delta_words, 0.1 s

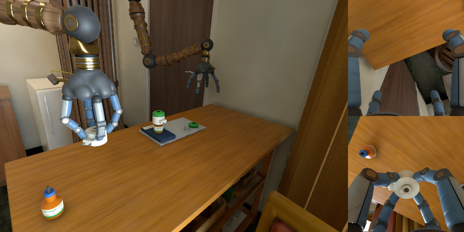R -223 245 493, 0 100 0, 81 0 59, 49, tips 0 -33 179, 35 0 178, 0 35 179, -34 1 179. L 212 271 1269, 0 100 0, -43 0 -90, 195, tips 0 110 179, 110 0 179, 0 -110 179, -110 0 179. Base. Camera 427, 2 36 93, 100 -4 0

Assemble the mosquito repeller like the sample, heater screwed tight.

R left 26 down 8 near 43 ccw 13 close 15t500526486i465500480m499465480r535499480 L right 0 B500500500
